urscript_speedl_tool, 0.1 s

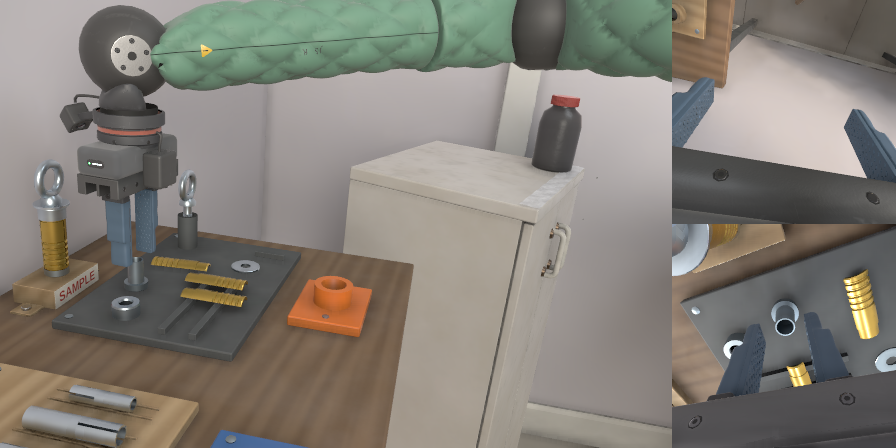R -203 252 588, 0 100 0, 27 0 96, 34. L -331 64 -21, 0 100 0, -16 0 -99, 110. Base. Camera 302, 3 33 94, 100 -9 0

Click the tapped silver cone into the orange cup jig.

speedl(in_tool([-0.009, -0.003, 0.022, 0.00, 0.00, 0.00]), a=5) # right
rq_move(176) # right
speedl(in_tool([0.000, 0.000, 0.000, 0.00, 0.00, 0.00]), a=5) # left
rq_move(0) # left
set_base([0.000, 0.000, 0.00])
